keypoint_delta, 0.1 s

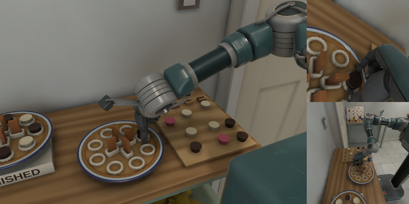R -28 478 562, -1 100 3, -16 -3 99, 26, tips 15 18 124, 15 74 126, 7 44 71, -10 40 62, -21 39 57. Base. Camera 528, 0 56 83, 100 0 0

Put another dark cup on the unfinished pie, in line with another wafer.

R500500500499500505501500496t500502500i500500499m500500503r500500503l500500502
